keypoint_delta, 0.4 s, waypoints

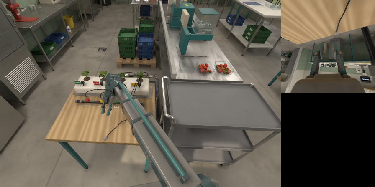R -227 726 531, -28 86 -42, 89 7 -45, 27. Base. Camera 882, 0 72 70, 100 0 0

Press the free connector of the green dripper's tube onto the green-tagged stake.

R537615470471452450467446443 B500500500
